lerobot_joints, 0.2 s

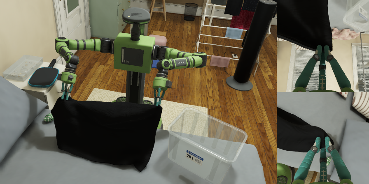R joints 106 62 -97 105 -112 64 -11, 608 -299 309, 68 0 -73, 64 -50 59, 15. L joints 116 55 -102 110 65 -67 91, 608 237 369, 76 0 -65, -33 87 -38, 10. Torso joints 441. Camera 1692 280 1222, -80 -11 -58, -18 98 6
{"right_j1.pos": 105.9, "right_j2.pos": 62.3, "right_j3.pos": -97.4, "right_j4.pos": 105.4, "right_j5.pos": -112.1, "right_j6.pos": 63.9, "right_j7.pos": -10.9, "right_grip.pos": 15, "left_j1.pos": 116.0, "left_j2.pos": 55.0, "left_j3.pos": -101.8, "left_j4.pos": 109.6, "left_j5.pos": 65.2, "left_j6.pos": -66.6, "left_j7.pos": 91.4, "left_grip.pos": 10, "t1.pos": 440.5}

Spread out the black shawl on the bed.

{"right_j1.pos": 107.7, "right_j2.pos": 61.9, "right_j3.pos": -96.1, "right_j4.pos": 100.5, "right_j5.pos": -116.0, "right_j6.pos": 57.7, "right_j7.pos": -12.9, "right_grip.pos": 10, "left_j1.pos": 116.7, "left_j2.pos": 52.9, "left_j3.pos": -99.5, "left_j4.pos": 104.8, "left_j5.pos": 57.8, "left_j6.pos": -62.2, "left_j7.pos": 91.8, "left_grip.pos": 6, "t1.pos": 439.9}
